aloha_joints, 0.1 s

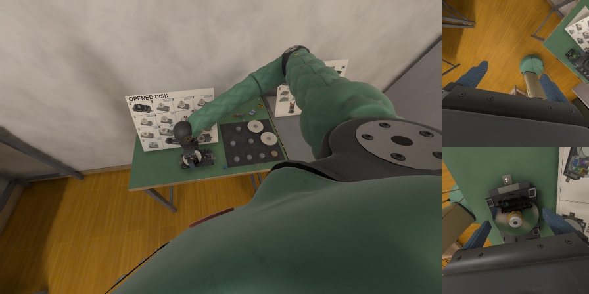R joints 71 43 -109 122 -120 72 20, 532 -114 48, 0 0 -100, 92 -39 0, 110. L joints 160 78 -134 118 113 -106 38, 548 500 642, 0 0 -100, 0 -100 0, 110. Torso joints 871. Base. Head -32 58. Camera 120 -33 770, 45 -28 -85, -52 -85 1
[2.789, 1.353, -2.331, 2.060, 1.973, -1.852, 0.671, 1.00, 1.247, 0.745, -1.900, 2.136, -2.093, 1.260, 0.345, 1.00, 0.871, 0.000, 0.000, 0.000, -0.551, 1.008]

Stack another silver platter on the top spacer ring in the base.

[2.789, 1.353, -2.332, 2.060, 1.972, -1.851, 0.671, 1.00, 1.260, 0.747, -1.905, 2.145, -2.086, 1.261, 0.350, 1.00, 0.871, 0.000, 0.000, 0.000, -0.548, 1.007]
